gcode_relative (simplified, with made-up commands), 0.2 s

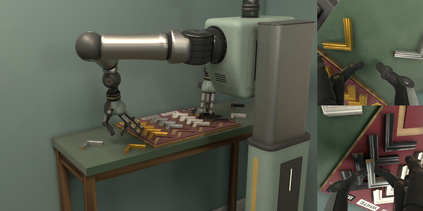R 495 -192 59, 0 8 -100, -70 71 5, 12, tips 0 -14 144, 23 80 144, 0 15 146, -23 85 142. L 452 347 58, 1 -8 -100, 72 70 -5, 26, tips 0 23 145, 23 -101 131, 0 -21 147, -23 -102 129. Base. Camera -981 1088 636, 80 -53 -28, -56 -83 -1

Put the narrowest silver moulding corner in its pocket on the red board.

T1 G91 G1 X-17.3 Y42.7 Z0.7 A0.5 B0.5 C0.0 S0.2
T2 G91 G1 X8.4 Y27.1 Z0.2 A0.2 B0.2 C0.0 S26.2
T2 M100 (index) 0.0 -1.0 -1.4
